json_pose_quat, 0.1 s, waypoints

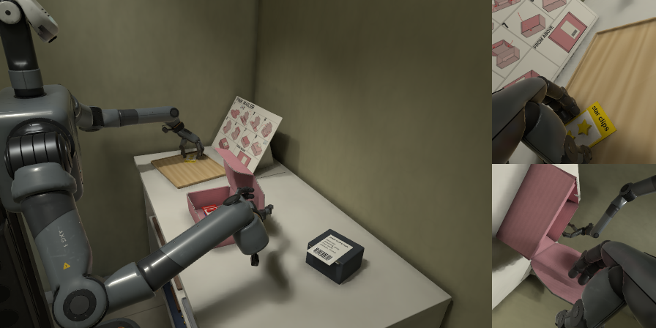R 580 -207 165, 87 47 -15, -48 88 -2, 50, tips 17 13 124, 27 80 125, 6 80 124, -16 80 121. L 584 521 22, 0 0 -100, -90 44 0, 47, tips 17 -15 124, 26 -78 125, 6 -78 124, -15 -77 121. Base. Camera 180 -947 681, 39 82 -42, 91 -42 3
{"right": {"position": [0.580, -0.207, 0.165], "rotation": [0.634, -0.194, 0.733, 0.151], "gripper": 0.050, "thumb": [0.017, 0.013, 0.124], "index": [0.027, 0.080, 0.125], "middle": [0.006, 0.080, 0.124], "ring": [-0.016, 0.080, 0.121]}, "left": {"position": [0.584, 0.521, 0.022], "rotation": [0.000, -0.531, 0.847, -0.001], "gripper": 0.047, "thumb": [0.017, -0.015, 0.124], "index": [0.026, -0.078, 0.125], "middle": [0.006, -0.078, 0.124], "ring": [-0.015, -0.077, 0.121]}, "base": [0.000, 0.000, 0.000]}

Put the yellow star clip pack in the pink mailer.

{"right": {"rotation": [0.631, -0.193, 0.736, 0.152], "index": [0.027, 0.079, 0.125], "middle": [0.006, 0.080, 0.125]}, "left": {"position": [0.584, 0.521, 0.020], "rotation": [0.000, -0.535, 0.845, -0.002], "gripper": 0.032, "thumb": [0.018, -0.032, 0.121], "index": [0.025, -0.068, 0.123], "middle": [0.006, -0.074, 0.123], "ring": [-0.015, -0.075, 0.121]}, "base": [0.000, 0.000, -0.001]}
